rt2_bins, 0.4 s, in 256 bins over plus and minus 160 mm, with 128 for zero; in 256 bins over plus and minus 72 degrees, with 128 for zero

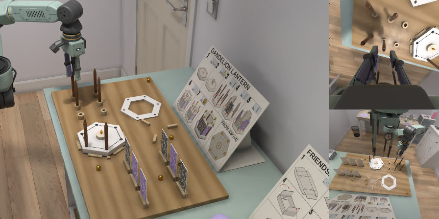R 536 32 183, 0 0 -100, 0 -100 0, 30. Base. Camera -122 -1272 1054, 53 62 -58, 78 -62 5

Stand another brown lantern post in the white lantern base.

0 129 128 119 128 128 128 208 128 128 128
